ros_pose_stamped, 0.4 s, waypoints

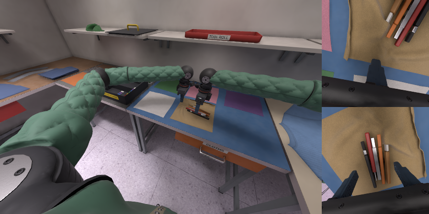R 719 25 815, 1 0 -100, 98 -18 1, 86. L 774 153 792, 0 0 -100, -100 5 0, 0. Base. Camera 141 36 1270, 69 31 -66, 41 -91 0
right_pose: {position: {x: 0.7186, y: 0.0245, z: 0.8147}, orientation: {x: 0.770, y: 0.638, z: 0.001, w: 0.003}}
right_gripper: {position: 0.0856}
left_pose: {position: {x: 0.7738, y: 0.1525, z: 0.7916}, orientation: {x: -0.690, y: 0.724, z: 0.000, w: 0.000}}
left_gripper: {position: 0.0000}
base: {forward: 0.0000, left: 0.0000, turn_left: 0.000}

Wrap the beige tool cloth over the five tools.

right_pose: {position: {x: 0.7149, y: 0.0273, z: 0.8020}, orientation: {x: 0.773, y: 0.635, z: 0.002, w: -0.001}}
left_pose: {position: {x: 0.7741, y: 0.1519, z: 0.7919}, orientation: {x: -0.690, y: 0.724, z: 0.001, w: -0.002}}
base: {forward: 0.0001, left: 0.0001, turn_left: 0.000}
